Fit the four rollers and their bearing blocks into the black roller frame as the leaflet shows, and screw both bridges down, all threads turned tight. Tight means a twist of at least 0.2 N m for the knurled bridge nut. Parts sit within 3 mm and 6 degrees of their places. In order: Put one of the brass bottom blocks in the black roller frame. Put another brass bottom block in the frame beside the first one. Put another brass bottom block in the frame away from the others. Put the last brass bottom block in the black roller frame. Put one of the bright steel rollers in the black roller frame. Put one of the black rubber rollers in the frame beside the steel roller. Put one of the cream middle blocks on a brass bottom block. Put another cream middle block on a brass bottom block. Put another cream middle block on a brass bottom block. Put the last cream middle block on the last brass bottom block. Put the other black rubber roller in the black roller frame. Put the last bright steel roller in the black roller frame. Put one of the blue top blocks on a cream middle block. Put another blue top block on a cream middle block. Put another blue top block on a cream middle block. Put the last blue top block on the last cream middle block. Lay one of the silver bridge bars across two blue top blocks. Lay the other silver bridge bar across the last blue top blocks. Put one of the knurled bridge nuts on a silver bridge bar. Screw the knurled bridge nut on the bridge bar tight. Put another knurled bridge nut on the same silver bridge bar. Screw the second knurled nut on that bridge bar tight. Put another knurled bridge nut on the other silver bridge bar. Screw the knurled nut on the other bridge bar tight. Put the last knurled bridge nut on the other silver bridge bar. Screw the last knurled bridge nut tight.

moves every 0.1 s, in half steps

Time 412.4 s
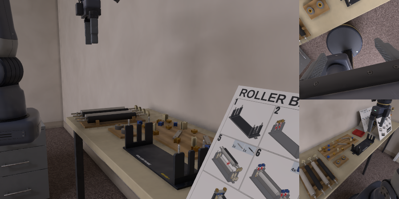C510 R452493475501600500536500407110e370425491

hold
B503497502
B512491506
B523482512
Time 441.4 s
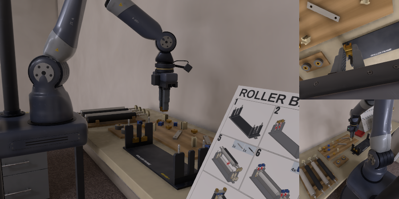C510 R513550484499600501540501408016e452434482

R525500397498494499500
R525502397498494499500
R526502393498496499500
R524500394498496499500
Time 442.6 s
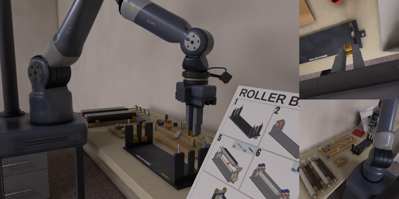C510 R529553420500600500548500412016e467448453

R504522480
R502514494501498498500
hold
R498498501500500500500
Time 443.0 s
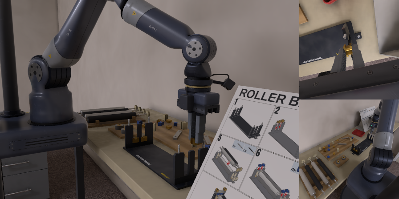C510 R530556417500600501549500413016e469451450

hold
R499498502
R503502503
R505504504498500499500
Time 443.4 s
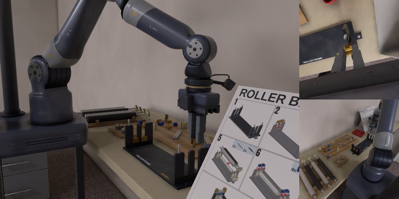C510 R531557418500600500549500413016e469451451

R503506503
R501508504
R499510502
R498510501
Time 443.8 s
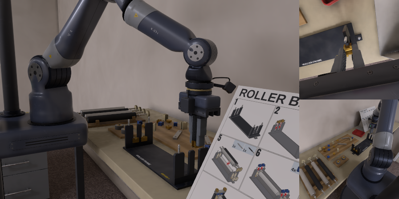C510 R531559418500600500549500413016e470452451

R498510499
R500510500
R499508502
R498508501
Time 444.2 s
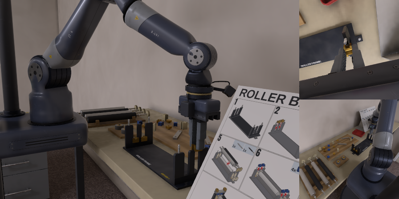C510 R531561418500600500549500413016e471453450

R498510501
R500510500
R500508500
R500508500
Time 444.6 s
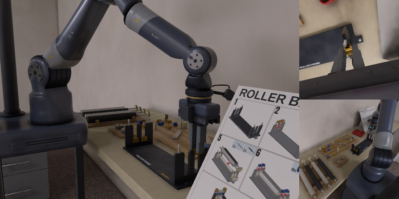C510 R531563418500600500549500413016e472454450

R498510501
R498510501
R498510501
R500508500
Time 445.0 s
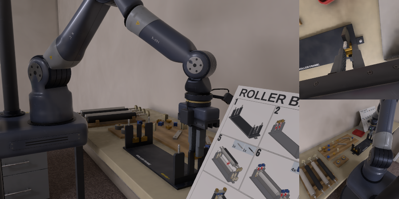C510 R531566418500600500549500413016e473455449

R500508500
R500508500
R498510501
R498510501
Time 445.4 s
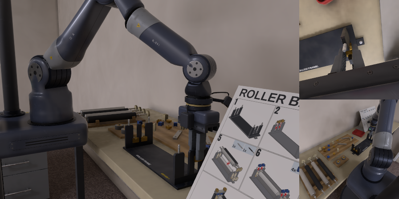C510 R531568418500600500549500413016e473456449

R498510501
R500508500
R500508500
R500508500
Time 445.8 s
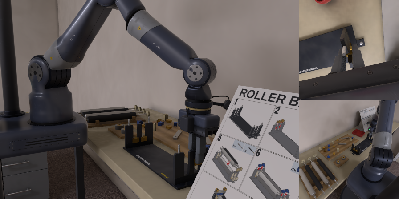C510 R531570418500600500549500413016e474457448

R498510501
R498510501
R498508501
R500508500
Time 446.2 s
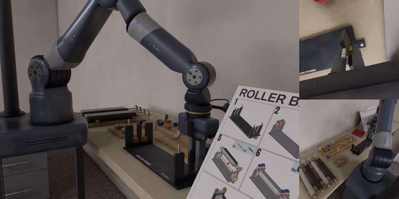C510 R531573418500600500549500413016e475458448

R500510500
R498510501
R498508501
R500508500
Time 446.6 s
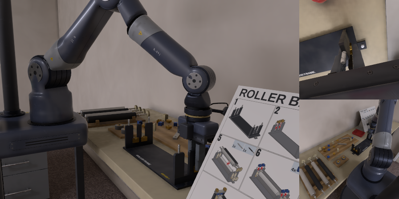C510 R531575418500600500549500413016e476459447

R500510500
R499510502
R498506501
hold
hold
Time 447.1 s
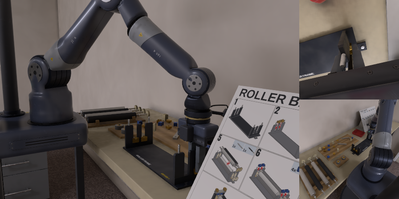C510 R531576418501600500549499413017e477460447

R498504501499500502510
R498504501499500502508
hold
hold
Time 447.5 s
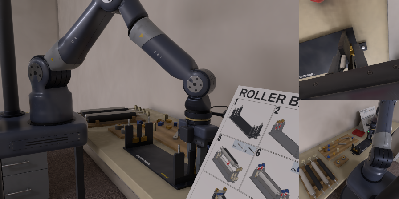C510 R531577418500600499549500413024e477461447

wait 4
R498498501
hold
hold
hold
R499472502
R499444502500500500507
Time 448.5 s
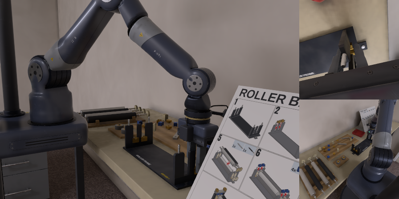C510 R531575418499600499549500413024e476459447

R500418500
R498406506
R494414534500498500500
R490434568500494500500
